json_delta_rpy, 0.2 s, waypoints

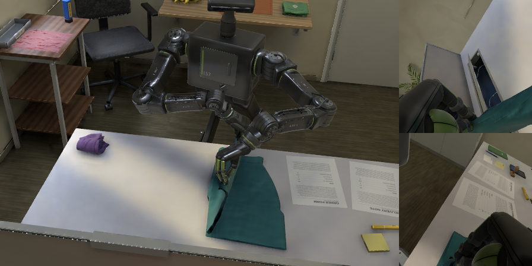R 204 158 870, -21 -6 -98, -26 97 0, 0, tips 13 39 125, 21 48 125, 3 51 126, -13 47 122, -28 49 109. L 617 255 993, 42 12 -90, -42 90 -7, 0, tips 14 -47 123, 23 -56 127, 4 -45 124, -13 -47 122, -28 -49 109. Base. Camera 1703 622 2027, -74 -32 -60, -42 91 4

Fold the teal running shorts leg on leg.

{"right": {"position": {"x": 0.2, "y": 0.7, "z": 0.8}, "rotation": {"roll": 0.0, "pitch": 0.1, "yaw": 0.0}, "thumb": {"thumb_x": 10.7, "thumb_y": 50.2, "thumb_z": -33.4}, "index": {"index_x": -4.1, "index_y": -27.3, "index_z": -16.1}, "middle": {"middle_x": 1.8, "middle_y": -15.6, "middle_z": -9.2}, "ring": {"ring_x": 0.0, "ring_y": 0.6, "ring_z": -0.1}, "little": {"little_x": 0.2, "little_y": 0.5, "little_z": -0.2}}, "left": {"position": {"x": 1.1, "y": -5.2, "z": 6.1}, "thumb": {"thumb_x": 8.9, "thumb_y": -42.9, "thumb_z": -31.6}, "index": {"index_x": -5.3, "index_y": 34.6, "index_z": -17.8}, "middle": {"middle_x": 1.7, "middle_y": 9.9, "middle_z": -6.2}, "ring": {"ring_x": 0.0, "ring_y": 0.1, "ring_z": 0.0}, "little": {"little_x": 0.1, "little_y": 0.0, "little_z": 0.0}}, "base": {"forward": 0.0, "left": -0.1, "turn_left": 0.0}}
